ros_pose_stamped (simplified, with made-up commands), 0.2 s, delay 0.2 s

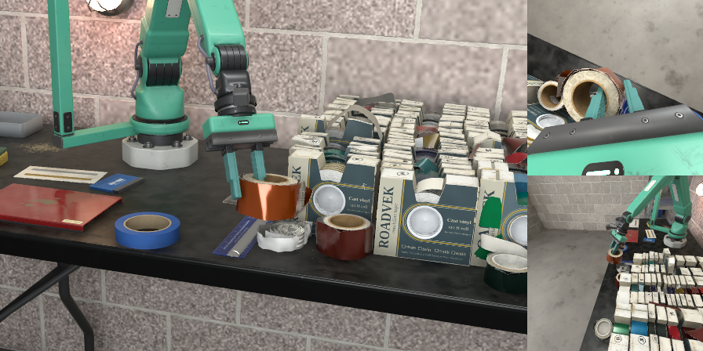R 537 -231 117, 45 -19 -87, -39 -92 0, 32. Camera 1363 -1030 512, -67 68 -31, 70 71 3
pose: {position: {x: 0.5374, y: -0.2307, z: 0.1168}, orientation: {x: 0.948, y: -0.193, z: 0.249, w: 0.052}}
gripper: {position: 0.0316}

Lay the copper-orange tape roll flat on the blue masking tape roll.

pose: {position: {x: 0.4307, y: -0.2835, z: 0.1172}, orientation: {x: 0.927, y: -0.277, z: 0.241, w: 0.073}}
gripper: {position: 0.0000}
